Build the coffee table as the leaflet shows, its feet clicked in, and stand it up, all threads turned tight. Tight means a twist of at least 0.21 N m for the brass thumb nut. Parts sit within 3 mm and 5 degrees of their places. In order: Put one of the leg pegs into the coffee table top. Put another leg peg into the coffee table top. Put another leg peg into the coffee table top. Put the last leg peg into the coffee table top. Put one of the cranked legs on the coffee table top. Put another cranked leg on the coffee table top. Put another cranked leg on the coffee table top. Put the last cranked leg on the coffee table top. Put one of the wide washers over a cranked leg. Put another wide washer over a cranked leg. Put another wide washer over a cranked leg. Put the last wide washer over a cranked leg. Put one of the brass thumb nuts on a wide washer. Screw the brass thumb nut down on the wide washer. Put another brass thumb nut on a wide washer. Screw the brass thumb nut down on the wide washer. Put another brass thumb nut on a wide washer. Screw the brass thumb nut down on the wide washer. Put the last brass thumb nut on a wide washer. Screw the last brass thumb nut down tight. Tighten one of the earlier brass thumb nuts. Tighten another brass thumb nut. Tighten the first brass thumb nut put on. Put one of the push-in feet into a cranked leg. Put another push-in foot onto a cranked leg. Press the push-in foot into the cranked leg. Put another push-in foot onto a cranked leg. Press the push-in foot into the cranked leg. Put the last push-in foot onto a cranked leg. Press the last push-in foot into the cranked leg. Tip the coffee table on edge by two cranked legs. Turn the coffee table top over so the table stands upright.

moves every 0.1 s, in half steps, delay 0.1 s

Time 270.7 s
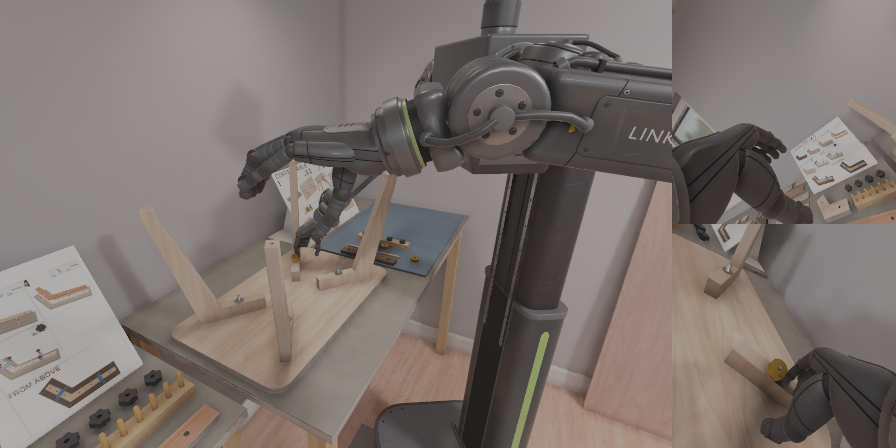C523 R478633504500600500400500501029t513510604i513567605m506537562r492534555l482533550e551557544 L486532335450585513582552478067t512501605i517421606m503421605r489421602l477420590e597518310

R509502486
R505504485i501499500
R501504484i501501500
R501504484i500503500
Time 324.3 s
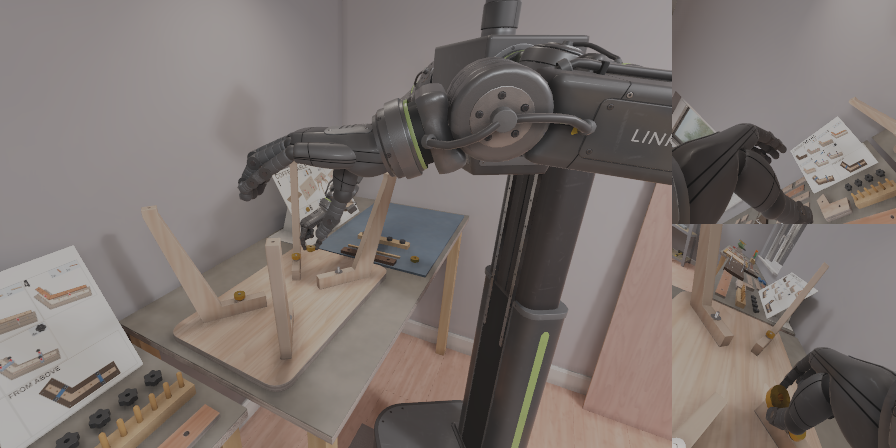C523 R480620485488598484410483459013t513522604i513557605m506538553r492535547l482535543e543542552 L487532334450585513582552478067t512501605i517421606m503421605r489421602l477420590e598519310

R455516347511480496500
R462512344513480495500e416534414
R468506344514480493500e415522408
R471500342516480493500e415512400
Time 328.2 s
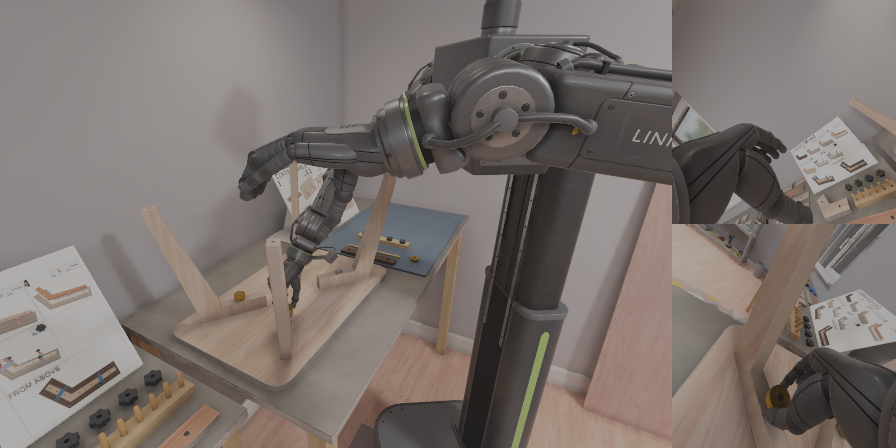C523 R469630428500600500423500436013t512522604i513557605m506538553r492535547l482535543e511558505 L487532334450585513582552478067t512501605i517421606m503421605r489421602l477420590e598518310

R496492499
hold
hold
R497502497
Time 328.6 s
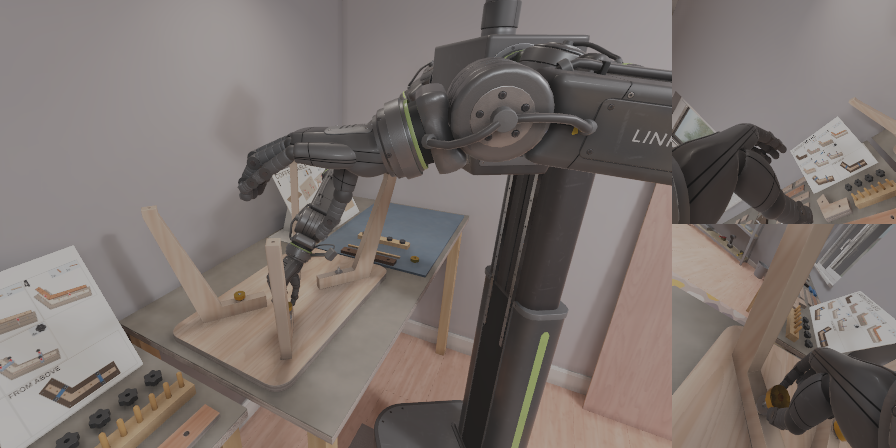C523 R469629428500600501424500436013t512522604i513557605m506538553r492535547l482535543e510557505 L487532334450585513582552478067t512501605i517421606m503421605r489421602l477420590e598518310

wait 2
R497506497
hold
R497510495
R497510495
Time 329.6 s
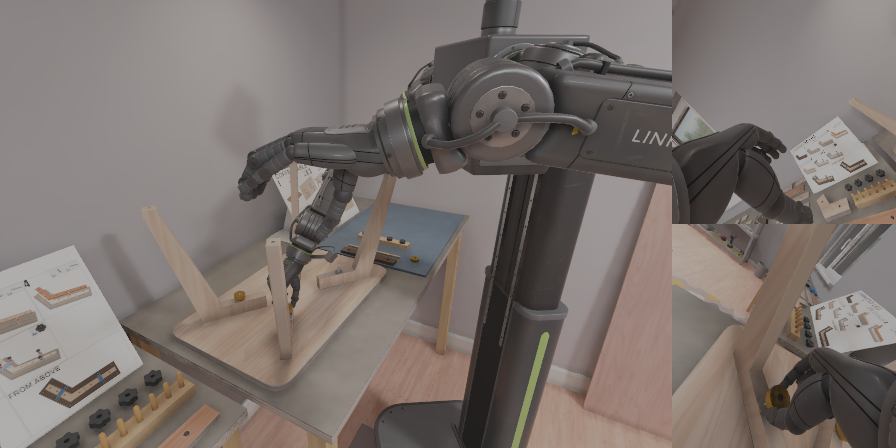C523 R469630428500600500424500435013t512522604i513557605m506538553r492535547l482535543e510558505 L487532334450585513582552478067t512501605i517421606m503421605r489421602l477420590e598518310

R497516497
R497516497
R497514497t502512497i501490498r499501500
R497514497
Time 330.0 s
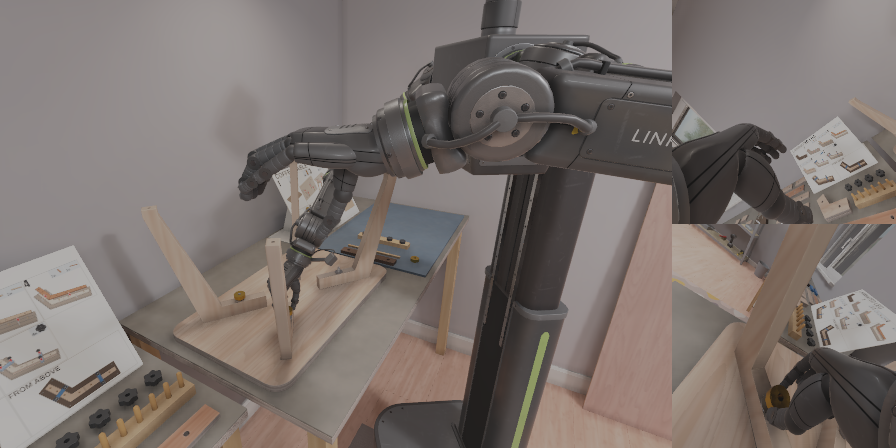C523 R469632428500600501424500436013t512522604i513557605m506538553r492535547l482535543e511558504 L487532334450585513582552478067t512501605i517421606m503421605r489421602l477420590e598518310

R497512497
hold
hold
hold
R497504497
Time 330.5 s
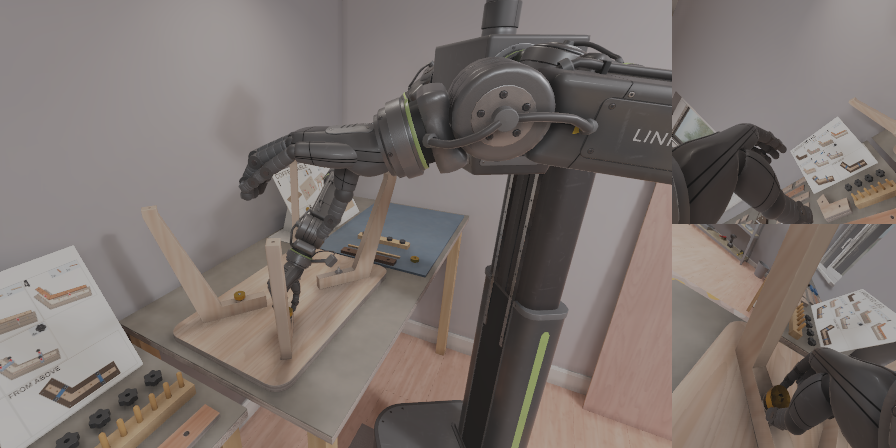C523 R469633428500600500424500435013t513521604i512557605m506538553r491536547l482535543e511559503 L487532334450585513582552478067t512501605i517421606m503421605r489421602l477420590e598518310

hold
hold
hold
R497504497
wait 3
Rt501509498i501493498
R497506497t500503500i500498500
R497508497t500499500i500501500
Rt500499500i500501500
Rt500498500i500502500
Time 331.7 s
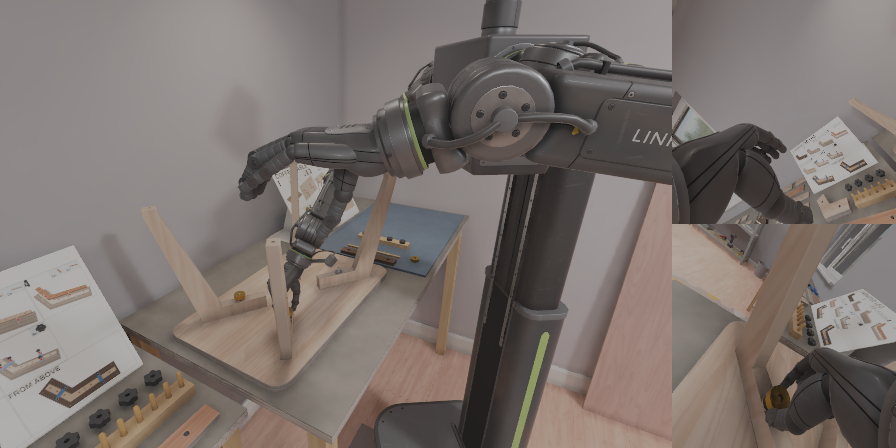C523 R469633428500600500424500435015t512520605i512558605m506538553r491536547l482535543e511559504 L487532334450585513582552478067t512501605i517421606m503421605r489421602l477420590e598518310

R497508497t500498500i500503500
Rt500493500i500506500m500500502r500500501l500500501
Rt500491500i500508500m500500505l500499503
Ri500507500m500498506r500498505
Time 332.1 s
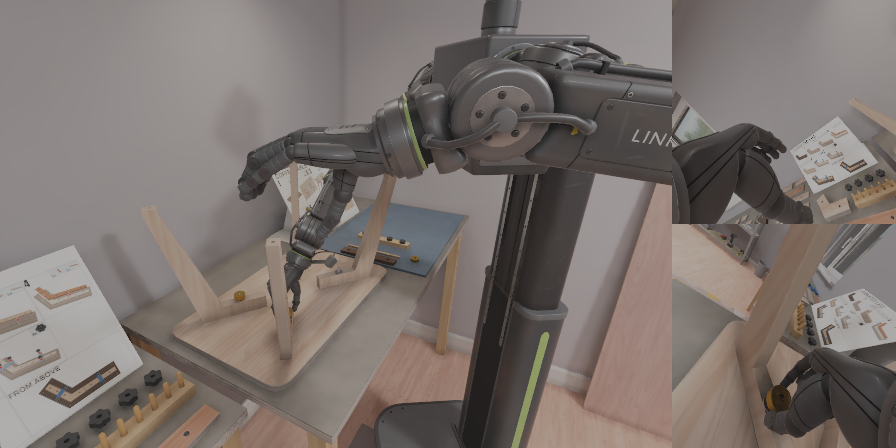C523 R469633428500600500424500435022t512515605i512563605m506538554r491536548l482535543e511559503 L487532334450585513582552478067t512501605i517421606m503421605r489421602l477420590e598518310

Rm500499506r500499503l501498504
Rm499500505r501498504l500500503
Rr500499503
Rl500500501
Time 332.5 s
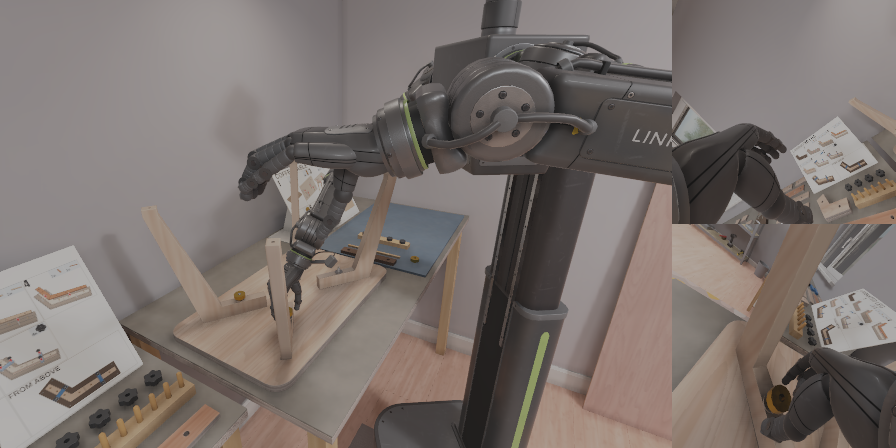C523 R469633428500600500424500435030t512510605i512568605m505536561r492534552l482533548e511559503 L487532334450585513582552478067t512501605i517421606m503421605r489421602l477420590e598518310

Rr500500503l501499502
R498504498r500500502l500500501
R502504500l500500501
R505506503l500500501
hold
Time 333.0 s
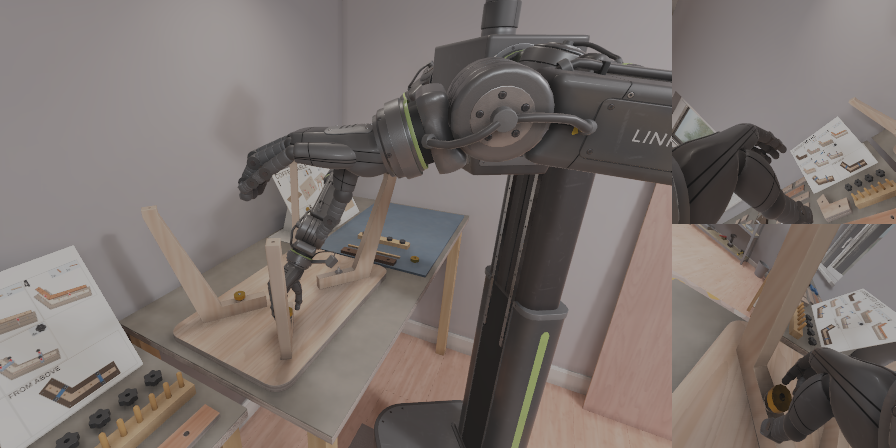C523 R469633428500600501424500435030t512510605i512568605m505537562r492533555l482533549e511559504 L487532334450585513582552478067t512501605i517421606m503421605r489421602l477420590e598518310

R500506502
hold
hold
hold
R498504500
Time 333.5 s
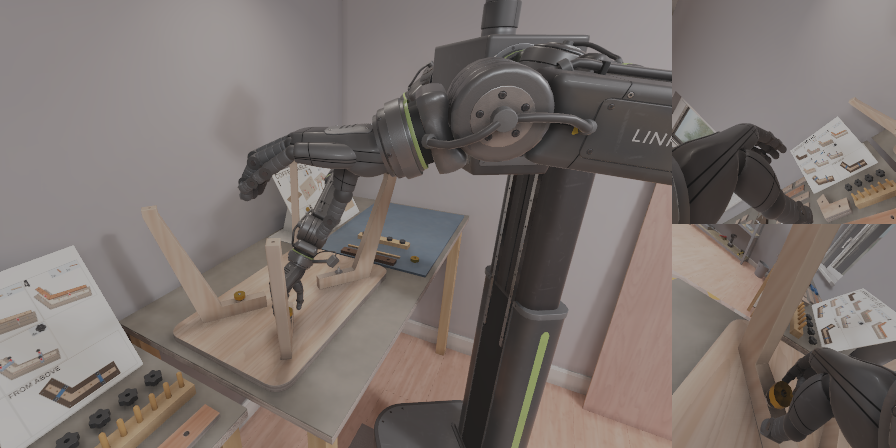C523 R470633429500600500424500435030t512510605i512568605m505537562r492533555l482533550e512559504 L487532334450585513582552478067t512501605i517421606m503421605r489421602l477420590e598518310

R499504506
R500504510
R499506512
R500506510
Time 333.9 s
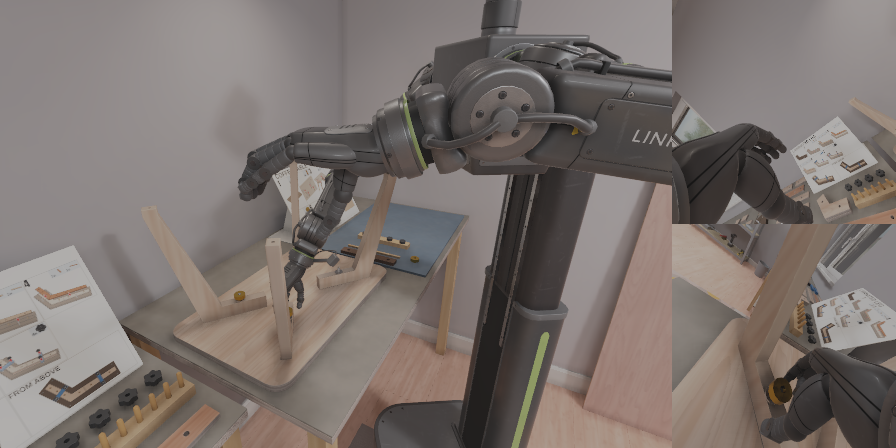C523 R470633430500600501424500436030t512510605i512568605m505537562r492533555l482533550e512559506 L487532334450585513582552478067t512501605i517421606m503421605r489421602l477420590e598518310

R500504510
R499504512
R499504514
R499504514i500496501
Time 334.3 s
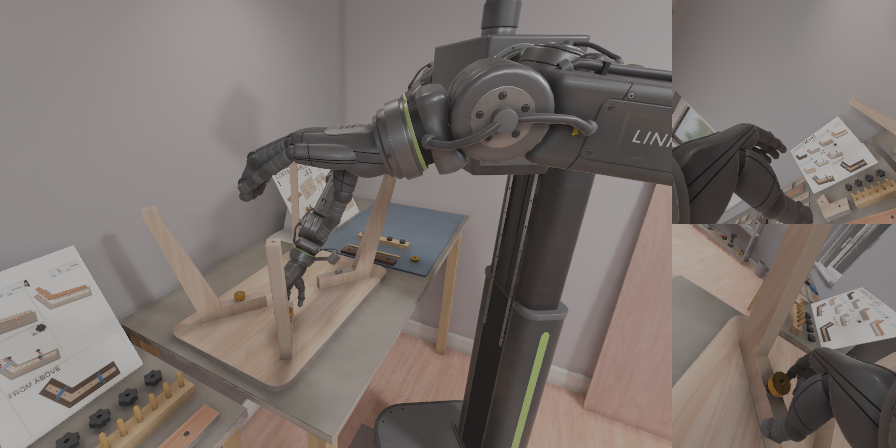C523 R470633432500600500424500435032t512510605i512572605m505537562r492533555l482533550e513559508 L487532334450585513582552478067t512501605i517421606m503421605r489421602l477420590e598518310

R501504515
R503504513i501494500
R506506510i501492500
R509506508
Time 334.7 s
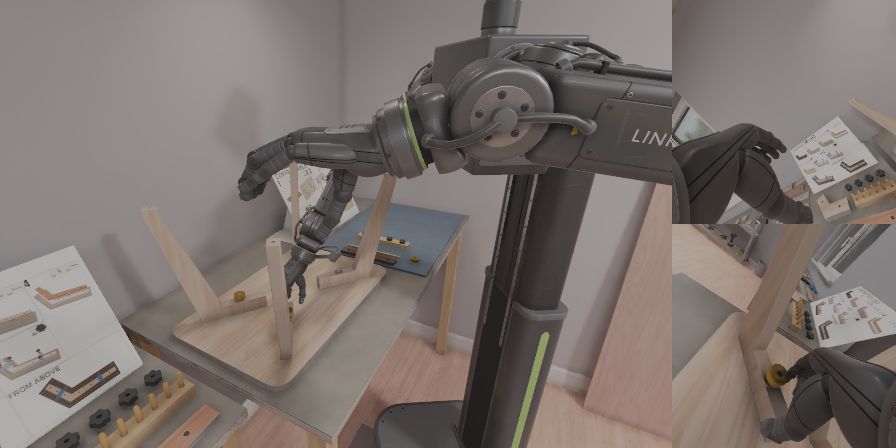C523 R471633435500600501424500436032t512509605i512572606m505537562r492533555l482533550e513559510 L487532334450585513582552478067t512501605i517421606m503421605r489421602l477420590e598518310

R509504506i501492500
R511504504
R514504501i502493500
R515504499
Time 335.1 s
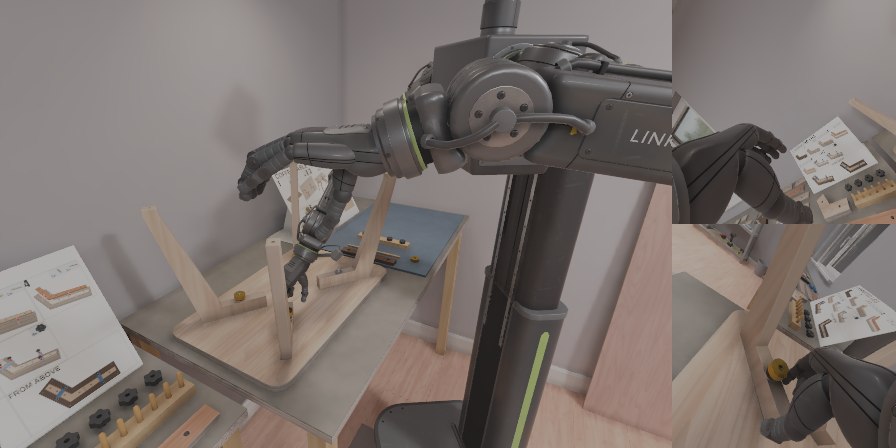C523 R473633437500600501423500436031t512509605i512569605m505537562r492533555l482533550e514559512 L486532334450585513582552478067t512501605i517421606m503421605r489421602l477420590e598518310

R515504497
R513504495
R512504490
R513506488i502500500
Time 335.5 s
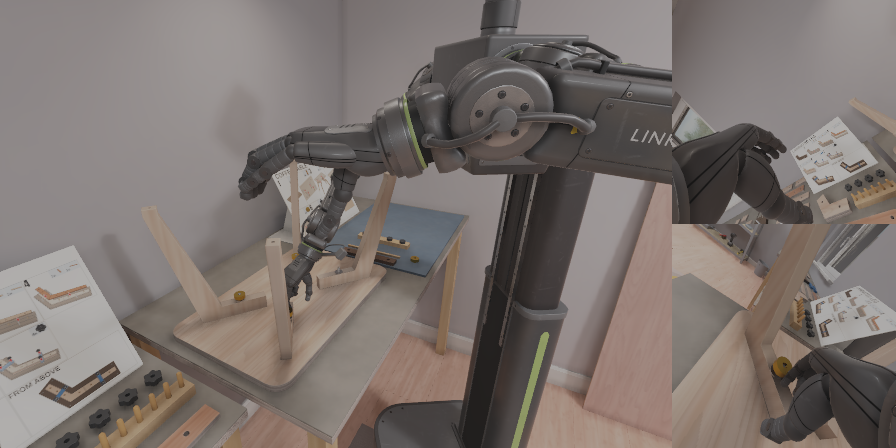C523 R475633437500600500423500436028t512509605i512563605m505537562r492533555l482533550e516559514 L487532334450585513582552478067t512501605i517421606m503421605r489421602l477420590e598518310

R513506486i502502500
R511506486i502503500
R492504498500500500500i501505500
Ri501506500
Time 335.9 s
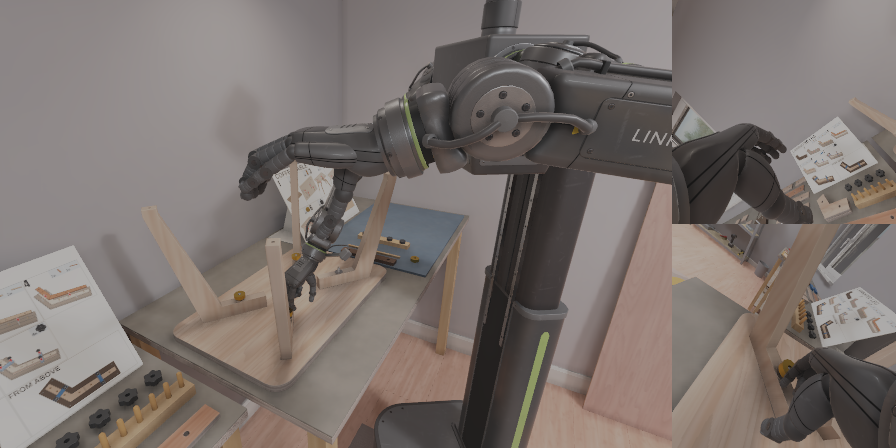C523 R477633436500600500423500436028t512510605i514563605m505537562r492533555l482533550e517560513 L487532334449585513582552478067t512501605i517421606m503421605r489421602l477420590e598518310

Ri500507500
Ri499509500
Ri499510500
Ri498511500
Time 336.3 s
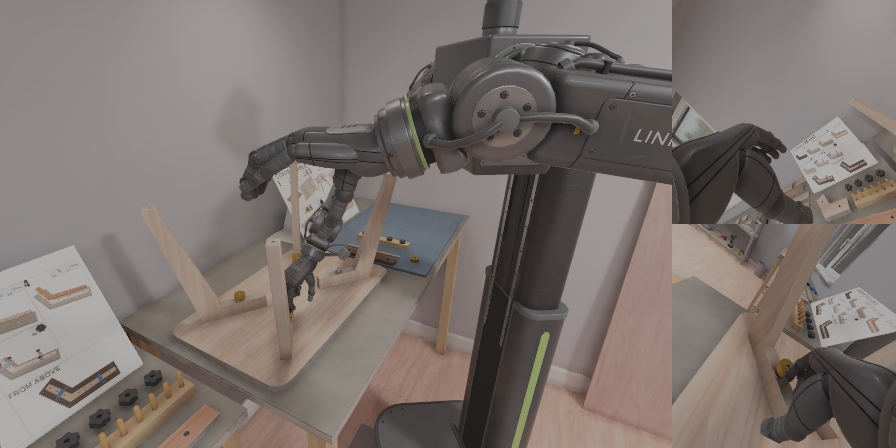C523 R476633437499600500423500436028t512510605i514563605m505537562r492533555l482533550e517560514 L487532334449585513582552478067t512501605i517421606m503421605r489421602l477420590e598518310

Ri498512500
R492504498i498513500
R483504502i498513500
R472506506500500498500i498513500
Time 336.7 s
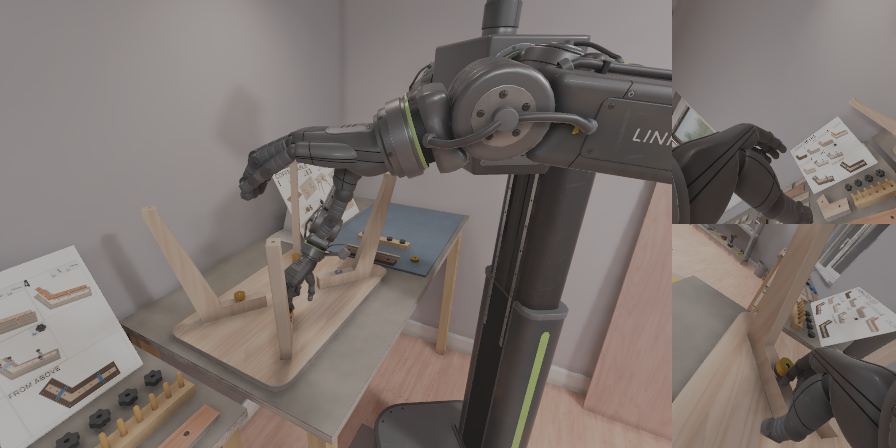C523 R476633438499600500423500436029t512510605i513566605m505537562r492533555l482533550e516560514 L487532334450585513582552478067t512501605i517421606m503421605r489421602l477420590e598518310

R462506498i499513499
R458506485
R462504469i500501500 L497504493
R474502460i501493501
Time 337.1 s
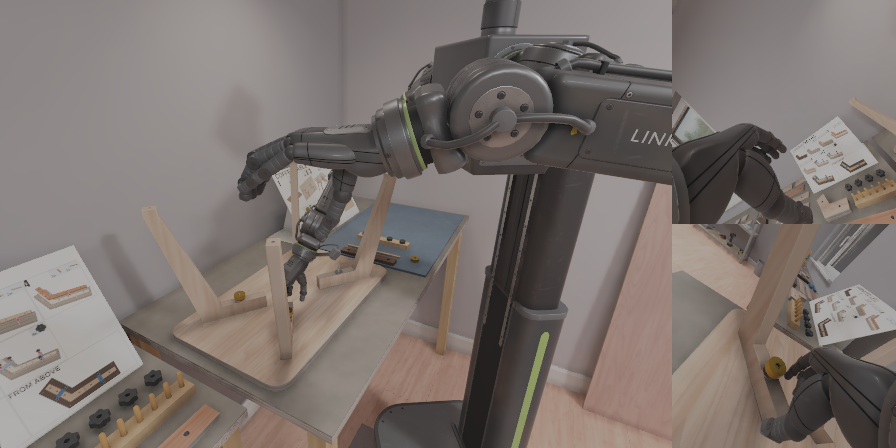C523 R470633437500600500423500436035t512510605i512578605m505537562r492533555l482533550e514559512 L486532334450585513583552478067t512501605i517421606m503421605r489421602l477420590e598518310

R489502455i501491501
R501502455
R503504468
hold
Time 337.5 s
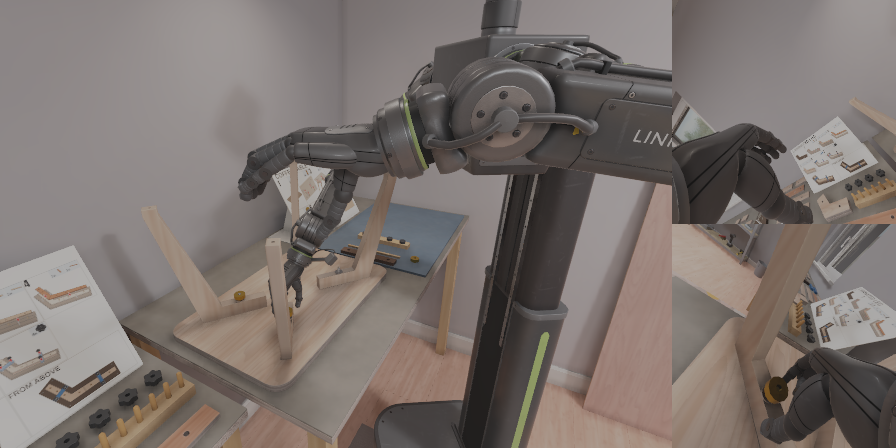C523 R469633430500600500423500436031t512509605i513570606m505537562r492533555l482533550e512559506 L487532334450585513582552478067t512501605i517421606m503421605r489421602l477420590e598518310

hold
hold
R498504498
R500504500
R501504504
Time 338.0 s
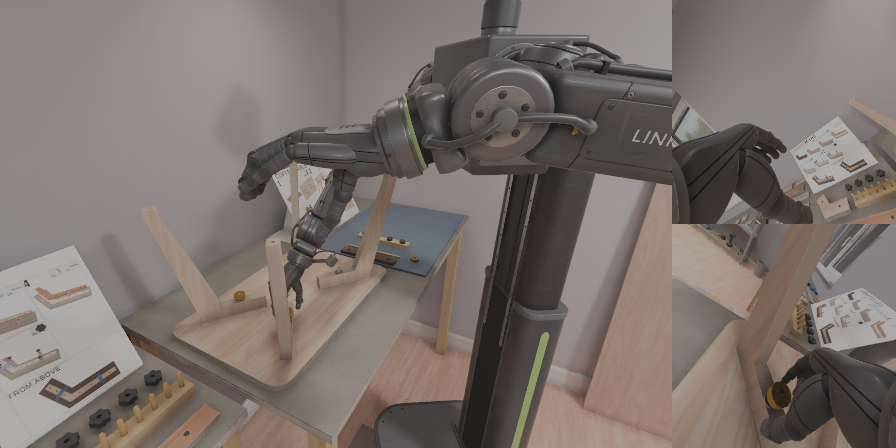C523 R469633429500600500423500436031t512509605i513569606m505537562r492533555l482533550e513560505 L487532334450585513582552478067t512501605i517421606m503421605r489421602l477420590e598518310

R500504508
R499506512
R499506512
R501504513
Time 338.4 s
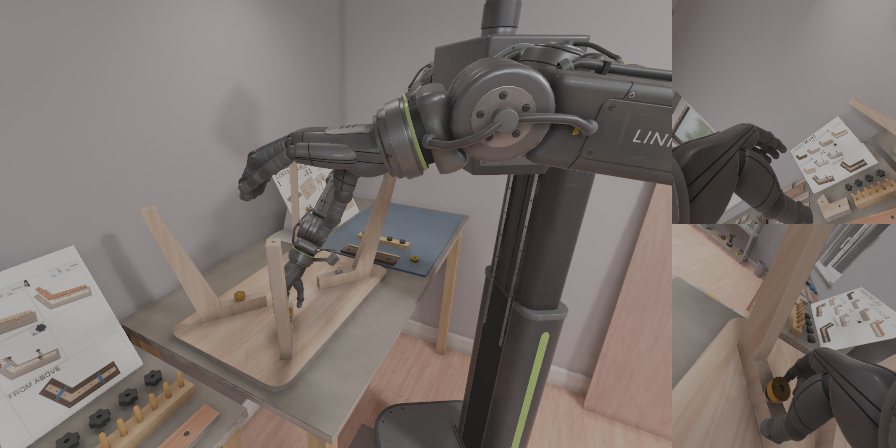C523 R470633431500600500423500436031t512509605i513570606m505537562r492533555l482533550e513560507 L487532334450585513582552478067t512501605i517421606m503421605r489421602l477420590e598518310

R501504513i500499500
R501504513
R501504513i500497500
R501504513i500496500e505490532
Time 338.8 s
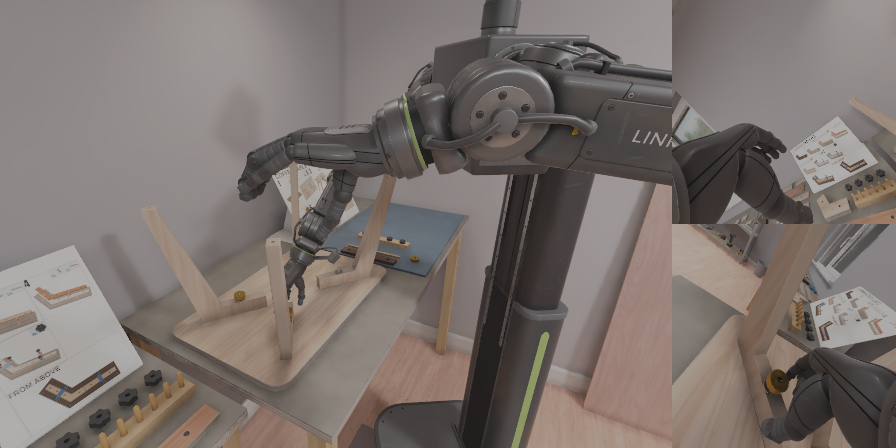C523 R470633433500600500423500436032t512510605i512572606m505537562r492533555l482533550e514560508 L487532334450585513582552478067t512501605i517421606m503421605r489421602l477420590e598518310

R504504511i500495500
R504504509i500494499
R507504508i501493499
R509504508
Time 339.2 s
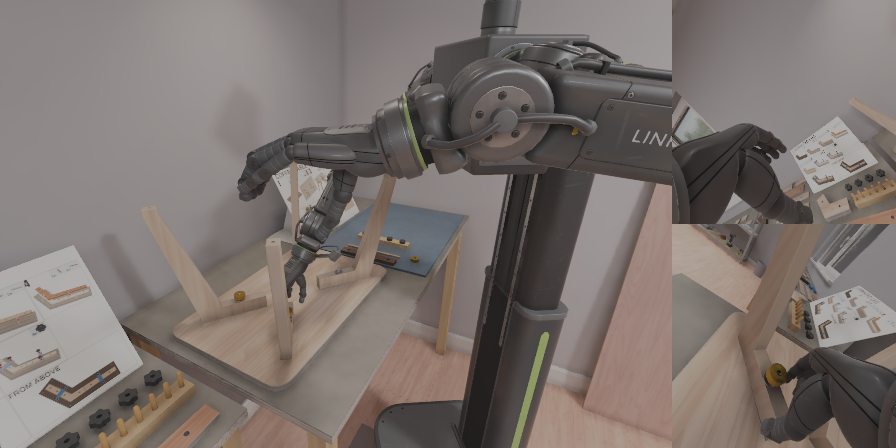C523 R471633436500600500423500436032t512510605i511571605m505537562r492533555l482533550e514559511 L486532334450585513582552478067t512501605i517421606m503421605r489421602l477420590e598518310

R511504506i502493500
R512504503
R513504499
R513504497
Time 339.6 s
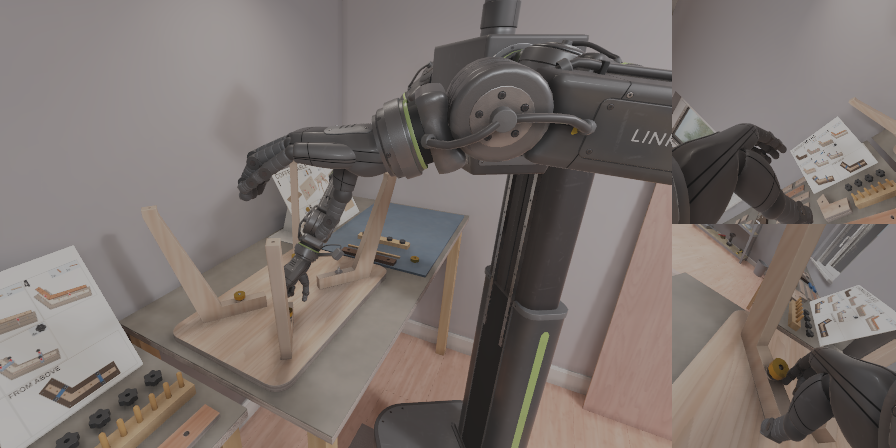C523 R473633437500600500423500436030t512510605i512567605m505537562r492533555l482533550e515559513 L487532334450585513582552478067t512501605i517421606m503421605r489421602l477420590e598518310

R513504495i502497500
R514504493
R512504490i502500501
R513504488i502502501
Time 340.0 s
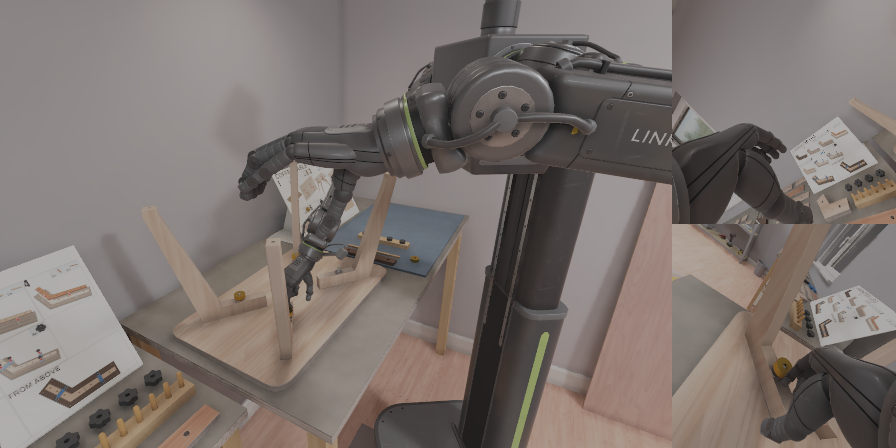C523 R476633437500600500423500436028t512510605i513564605m505537562r492533555l482533550e516560514 L487532334450585513582552478067t512501605i517421606m503421605r489421602l477420590e598518310

R511506486i501503501
R507506485i501505501
R506506483
R502504482i500506500
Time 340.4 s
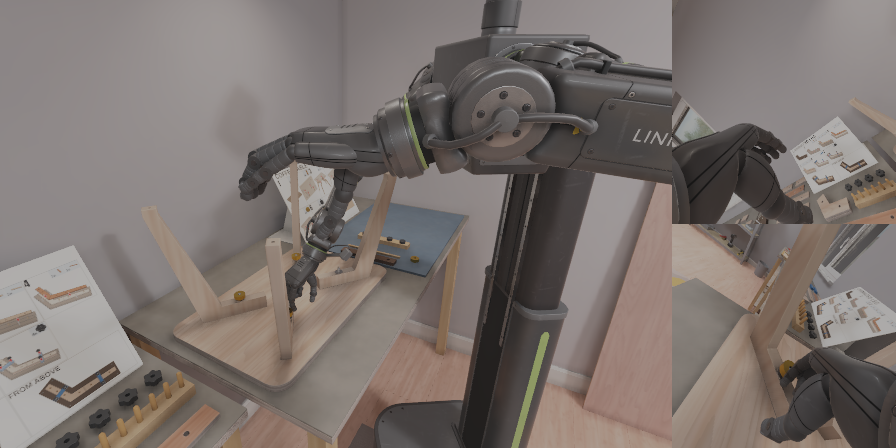C523 R478633435500600500423500436028t512510605i513564606m505537562r492533555l482533550e517561513 L487532334449585513582552478067t512501605i517421606m503421605r489421602l477420590e598518310

R502504480i500507500
R500504482i500508500
R496504481i500509500
R494504482i500508499
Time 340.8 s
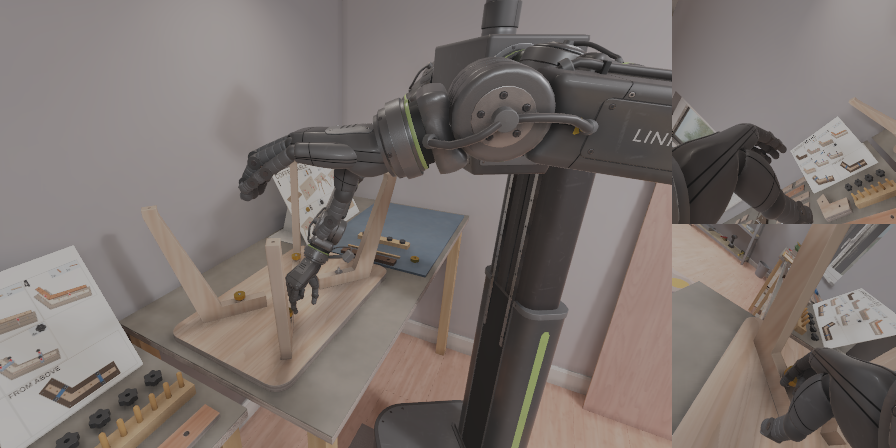C523 R479633433500600500423500436029t512510605i514566606m505537562r492533555l482533550e517562511 L487532334450585513582552478067t512501605i517421606m503421605r489421602l477420590e598518310

R490504481i499508499
R489504483i499508499
R487504485
R485504486i498507499
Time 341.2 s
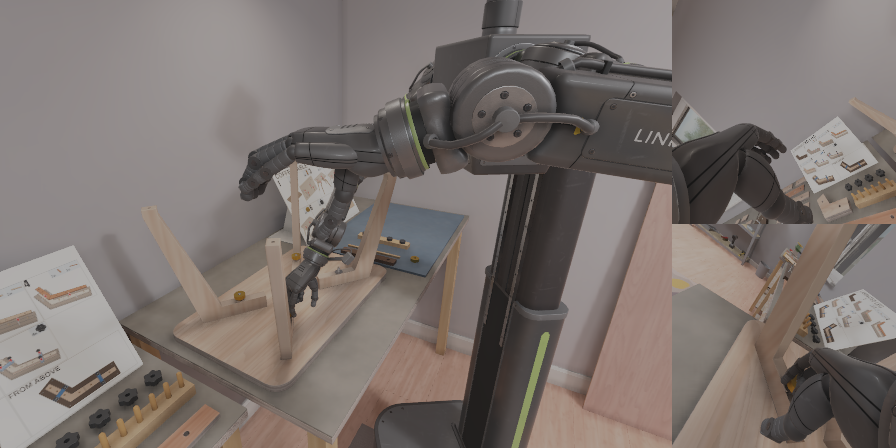C523 R479633431500600500423500436031t512510605i514569605m505537562r492533555l482533550e517562510 L487532334450585513582552478067t512501605i517421606m503421605r489421602l477420590e598518310

R482504488
R482504490
R479502491
R479502493i498502500
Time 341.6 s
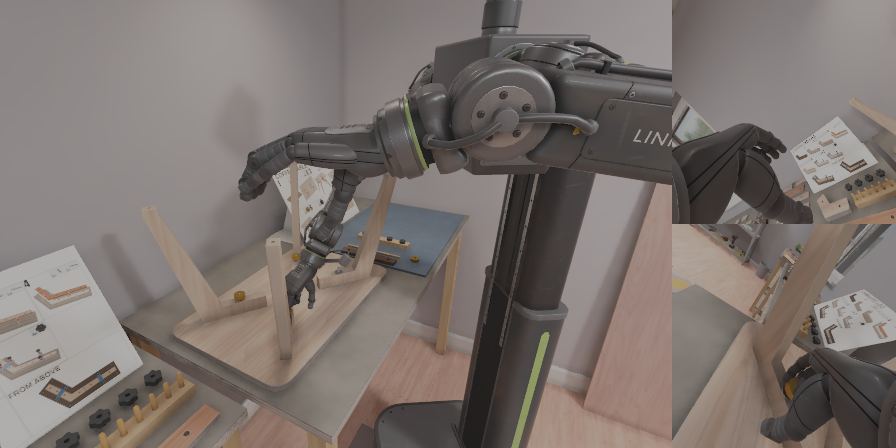C523 R477633429500600500423500436032t512510605i513572605m505537562r492533555l482533550e516562508 L487532334450585513582552478067t512501605i517421606m503421605r489421602l477420590e598518310

R478502495
R480504498i498500501
R481504502i499499501
R485504503i500497501
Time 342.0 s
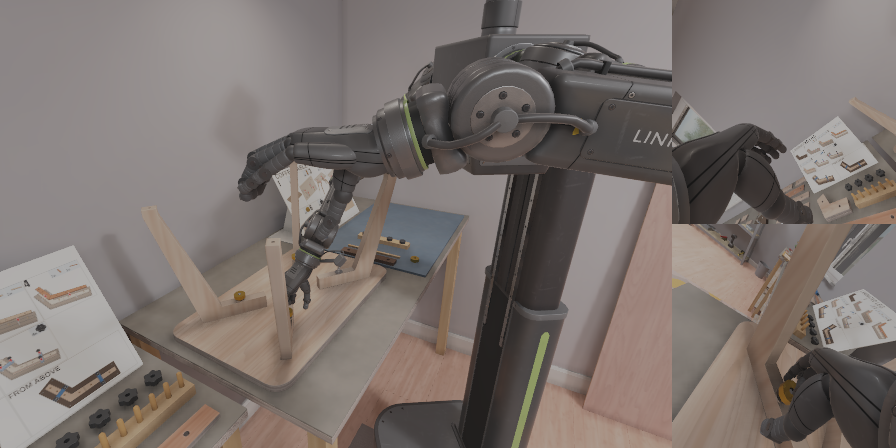C523 R474633429500600500423500436033t512509605i511574605m505537562r492533555l482533550e515561506 L487532334450585513582552478067t512501605i517421606m503421605r489421602l477420590e598518310

R485504505i501496500
R485504505i501495500
R486504509
R487504512i500495500
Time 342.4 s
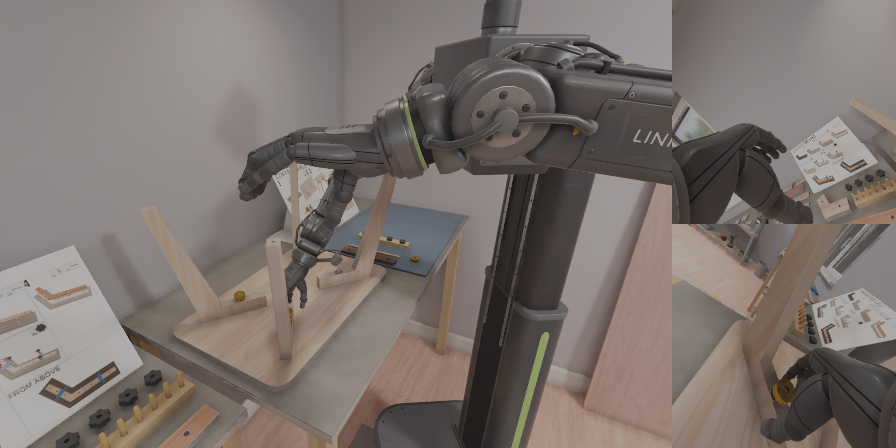C523 R472633430500600500423500436032t512509605i513571606m505537562r492533555l482533550e514561506 L487532334450585513582552478067t512501605i517421606m503421605r489421602l477420590e598518310

R491506514
R493506513
R495506513i499494499e502490529
R499504512
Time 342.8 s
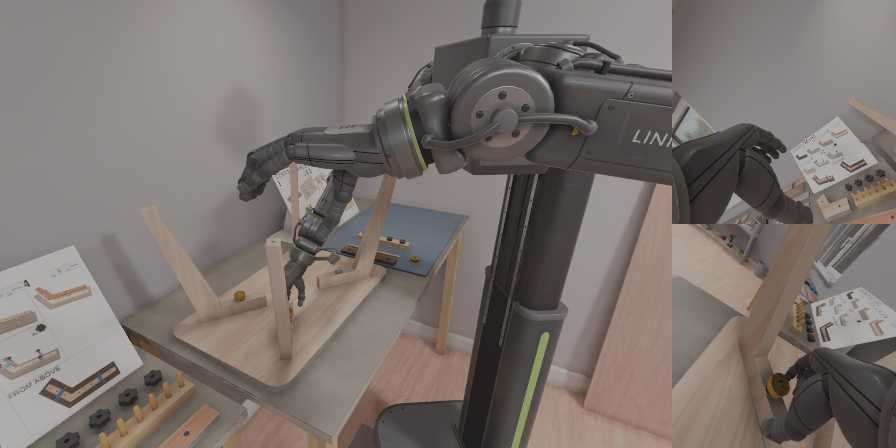C523 R470633432500600500423500436032t512509605i513571606m505537562r492533555l482533550e514560508 L487532334450585513582552478067t512501605i517421606m503421605r489421602l477420590e598518310

R501504513i500493499
R503504513
R506504511 L499504496
R508504510
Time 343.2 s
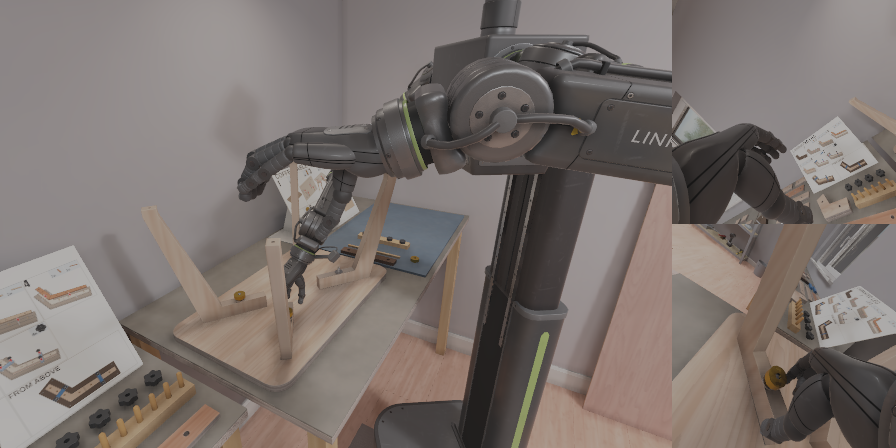C523 R471633435500600500423500436031t512509605i512570605m505537562r492533555l482533550e513559510 L486532334450585513582552478067t512501605i517421606m503421605r489421602l477420590e598518310

R509504508i501494500
R511504506
R511504504i502494500
R514504501
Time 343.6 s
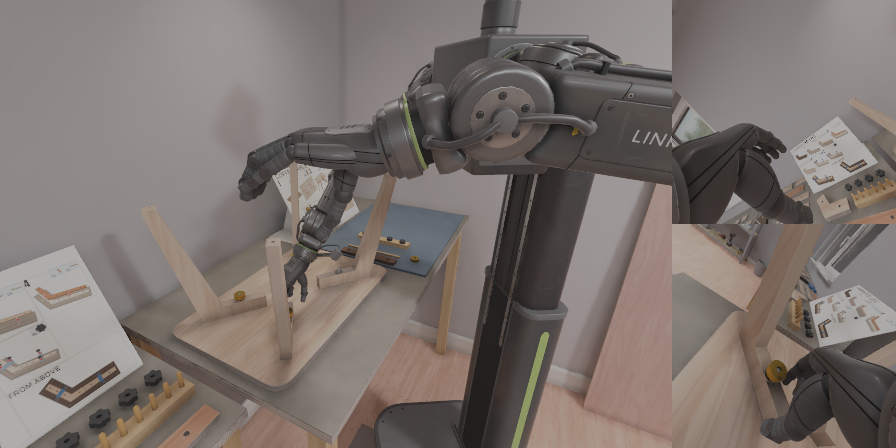C523 R472633437500600500423500436030t512509605i512568605m505537562r492533555l482533550e514559512 L487532334450585513582552478067t512501605i517421606m503421605r489421602l477420590e598519310

R515504499
R515504497
R513504495i501499501
R512506490
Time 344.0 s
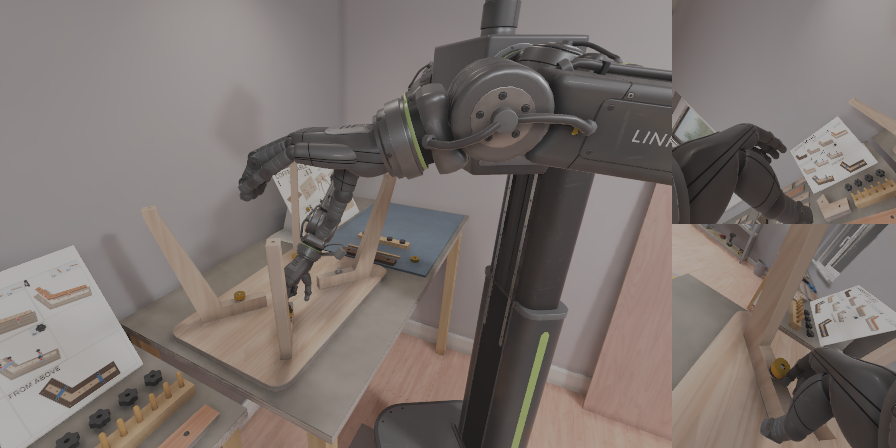C523 R475633437500600500423500436028t512510605i512564605m505537562r492533555l482533550e516559513 L487532334450585513582552478067t512501605i517421606m503421605r489421602l477420590e598519310

R513506488i501502501
R513506486
R513506486i502504500
R510506484i502505500
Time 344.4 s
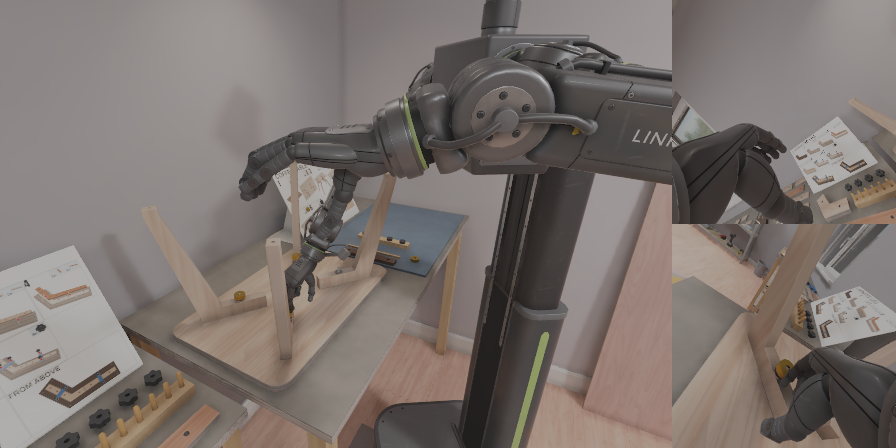C523 R477633436500600500423500436028t512510605i513564606m505537562r492533555l482533550e517560513 L487532334450585513582552478067t512501605i517421606m503421605r489421602l477420590e598518310

R506506483
R504504482i501507500
R502504482
R500504480i500508500
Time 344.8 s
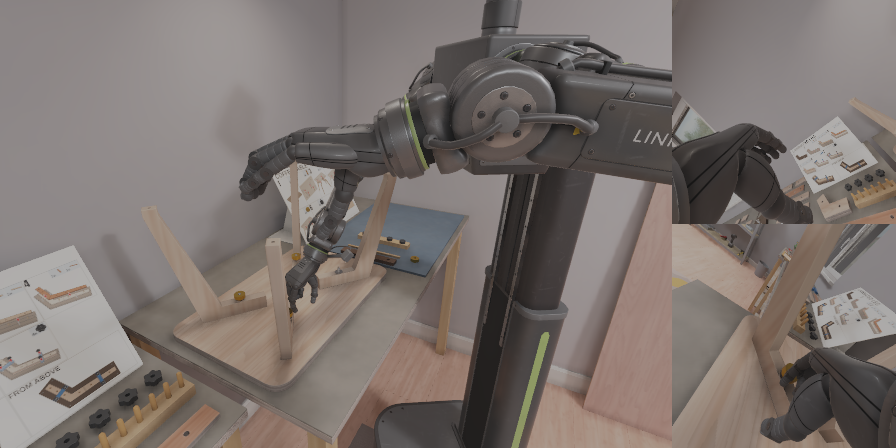C523 R479633434500600500423500436028t512510605i514564605m505537562r492533555l482533550e517561513 L487532334450585513582552478067t512501605i517421606m503421605r489421602l477420590e598518310

R496504481i499509500
R494506480i499509500
R492504482
R489504483i498509500
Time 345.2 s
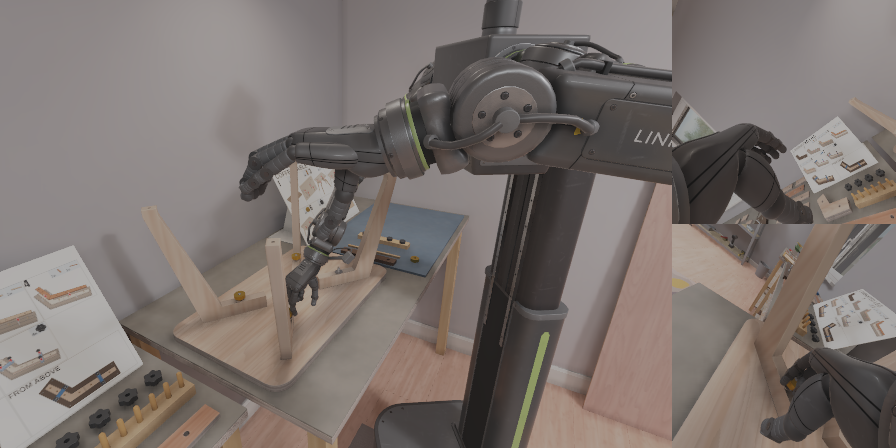C523 R479633431500600500423500436030t512510605i514567606m505537562r492533555l482533550e517562510 L487532334449585513582552478067t512501605i517421606m503421605r489421602l477420590e598518310

R485504484
R484504488i498507499
R482504490i498506499
R484504490
